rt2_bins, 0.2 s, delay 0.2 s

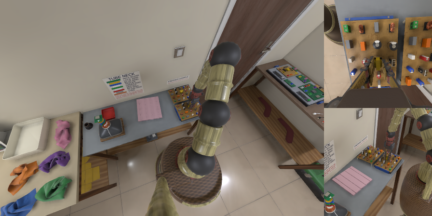R 510 -223 64, 0 0 -100, 100 10 0, 22. Camera 42 173 1004, 47 -11 -88, -22 -97 0

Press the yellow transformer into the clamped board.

0 128 129 128 128 128 128 255
